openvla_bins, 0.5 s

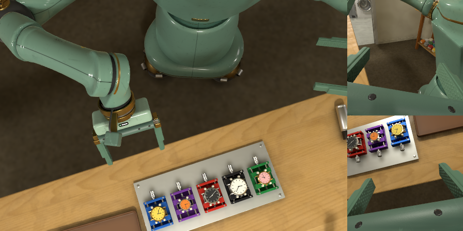R -84 77 708, 16 71 68, -96 28 -7, 106. L 338 -119 745, -97 -15 19, 22 -91 36, 110. Camera 1640, 0 -24 -97

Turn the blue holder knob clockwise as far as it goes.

128 127 128 128 128 128 255 128 128 128 128 128 128 255
